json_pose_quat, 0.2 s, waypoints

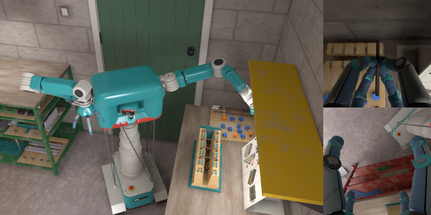R 322 -269 289, 0 0 -100, 0 100 0, 126, tips 0 -73 123, 72 0 123, 0 72 123, -72 0 123. L 480 704 181, 30 54 -79, 89 14 43, 5, tips 0 11 123, 9 0 124, 0 -7 123, -8 0 122. Base. Camera 1494 -293 1287, -74 26 -62, 33 95 1
{"right": {"position": [0.322, -0.269, 0.289], "rotation": [0.001, 0.000, -1.000, 0.000], "gripper": 0.126, "thumb": [0.000, -0.073, 0.123], "index": [0.072, 0.000, 0.123], "middle": [0.000, 0.072, 0.123], "ring": [-0.072, 0.000, 0.123]}, "left": {"position": [0.480, 0.704, 0.181], "rotation": [0.048, -0.573, -0.752, -0.323], "gripper": 0.005, "thumb": [0.000, 0.011, 0.123], "index": [0.009, 0.000, 0.124], "middle": [0.000, -0.007, 0.123], "ring": [-0.008, 0.000, 0.122]}, "base": [0.000, 0.000, 0.000]}

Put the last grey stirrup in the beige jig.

{"right": {"rotation": [0.000, 0.000, -1.000, 0.000]}, "left": {"position": [0.475, 0.681, 0.203], "rotation": [0.059, -0.560, -0.734, -0.380], "gripper": 0.000, "thumb": [0.000, 0.006, 0.121], "index": [0.002, 0.001, 0.121], "middle": [0.001, -0.002, 0.120], "ring": [-0.003, 0.001, 0.120]}}
